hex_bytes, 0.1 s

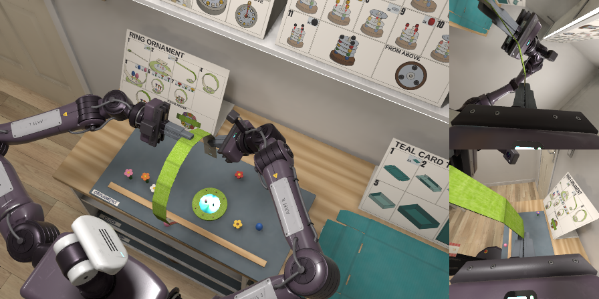R -41 1178 677, -68 64 36, 47 0 88, 1. L -101 1047 615, 88 0 -47, 23 -87 44, 0. Base. Camera 2398, -1 87 48, 100 1 0

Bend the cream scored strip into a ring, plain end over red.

800800800800800800FF07D778A7FF81080997FFFF800800800
